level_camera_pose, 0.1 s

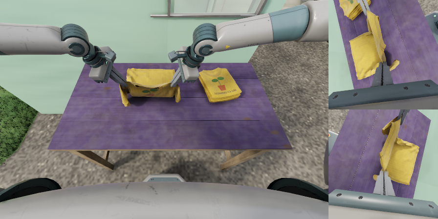R 44 487 444, -30 93 19, -16 -25 95, 2. L -185 487 445, 31 93 20, -16 26 -95, 3. Base. Head 0 58. Camera 652, 0 85 53, 100 0 0
R511622361470593519484475595002 L454622361531593520484526405003 B500500500 E500500

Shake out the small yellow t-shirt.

R511627356470594517484477596000 L454627356531593518484524404000
